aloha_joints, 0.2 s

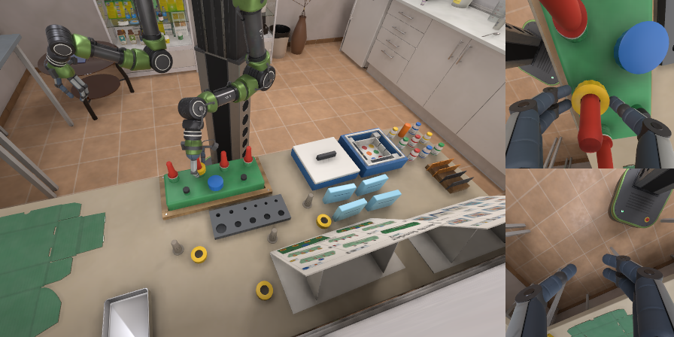R joints 20 -6 128 -29 -92 -141, 396 -390 212, 0 0 -100, -37 93 0, 37, tips 0 -28 146, 12 27 147, -12 26 147. L joints -11 -23 122 -26 -69 -137, 370 207 99, -1 -1 -100, 88 48 -1, 52, tips 0 35 145, 12 -34 147, -12 -34 146. Torso joints 773. Base. Camera 777 655 814, -56 -29 -78, -50 86 4
[-0.200, -0.398, 2.134, -0.450, -1.209, -2.395, 0.41, 0.000, 0.035, 0.145, 0.012, -0.034, 0.147, -0.012, -0.034, 0.146, 0.345, -0.111, 2.236, -0.501, -1.611, -2.452, 0.30, 0.000, -0.028, 0.146, 0.012, 0.027, 0.147, -0.012, 0.026, 0.147, 0.773, 0.000, 0.000, 0.000]

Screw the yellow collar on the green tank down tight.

[-0.288, -0.301, 2.063, -0.685, -1.595, -1.842, 0.42, 0.000, 0.035, 0.145, 0.012, -0.035, 0.147, -0.012, -0.034, 0.146, 0.345, -0.111, 2.236, -0.501, -1.611, -2.452, 0.30, 0.000, -0.029, 0.146, 0.012, 0.027, 0.147, -0.012, 0.026, 0.147, 0.773, 0.000, 0.000, 0.000]
